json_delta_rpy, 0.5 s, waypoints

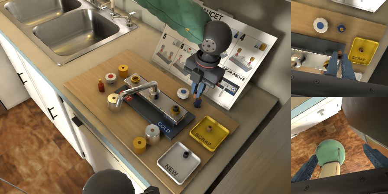R 467 -277 981, 0 0 -100, 0 -100 0, 110. L 865 -87 1050, -1 0 -100, 22 -98 0, 11. Base. Camera 451 -398 1575, 37 54 -75, 85 -53 3

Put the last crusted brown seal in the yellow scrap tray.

{"right": {"position": {"x": 1.0, "y": 0.6, "z": -0.3}, "rotation": {"roll": -0.1, "pitch": 0.0, "yaw": 0.0}}, "left": {"position": {"x": -21.2, "y": -97.1, "z": -62.1}, "rotation": {"roll": -0.2, "pitch": -0.5, "yaw": 0.0}, "grip": 0.08}, "base": {"forward": 0.1, "left": -0.2, "turn_left": -0.1}}
